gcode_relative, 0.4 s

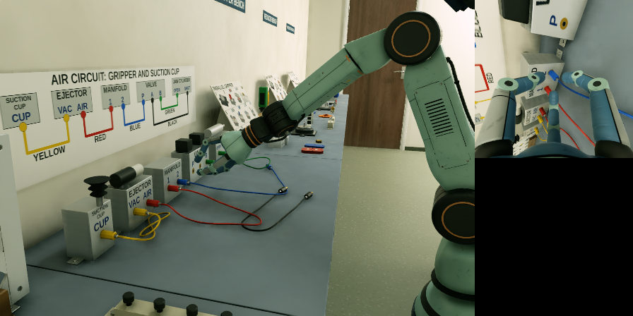R 612 -70 82, 82 7 -56, -56 27 -79, 33, tips 0 -25 147, 21 12 146, -21 12 147. Base. Camera 234 850 371, 28 -92 -26, -96 -29 0

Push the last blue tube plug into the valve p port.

G91 G1 X-48.8 Y-84.4 Z-0.8 A-4.3 B2.9 C-16.7 S33.0
